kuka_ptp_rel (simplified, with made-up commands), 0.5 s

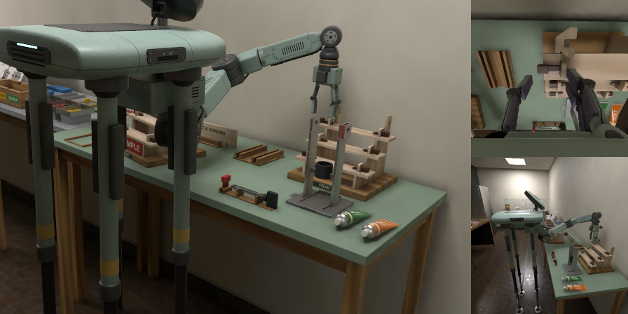R joints -21 110 71 80 72 111 -66, 719 -202 213, 0 0 -100, 0 -100 0, 62. Torso joints 617. Base. Camera -846 -1045 594, 75 58 -31, 62 -78 6

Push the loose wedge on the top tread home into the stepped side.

PTP_REL {A1 0.63, A2 0.47, A3 3.96, A4 -1.40, A5 -0.34, A6 -3.15, A7 1.90}
GRIP(49.8)
